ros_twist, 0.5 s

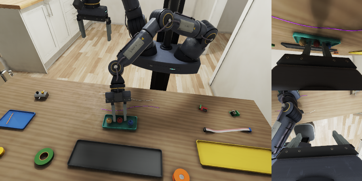R 403 -325 290, 0 0 -100, 0 -100 0, 110. L 622 -161 24, 67 24 -71, -34 94 0, 36. Camera 1005 -27 570, -72 -13 -68, -21 98 4

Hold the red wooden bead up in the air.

right_twist: {linear: {x: 0.000, y: 0.000, z: 0.000}, angular: {x: 0.00, y: 0.00, z: 0.00}}
right_gripper: {position: 0.110}
left_twist: {linear: {x: -0.001, y: 0.001, z: -0.005}, angular: {x: 0.00, y: 0.00, z: 0.00}}
left_gripper: {position: 0.000}
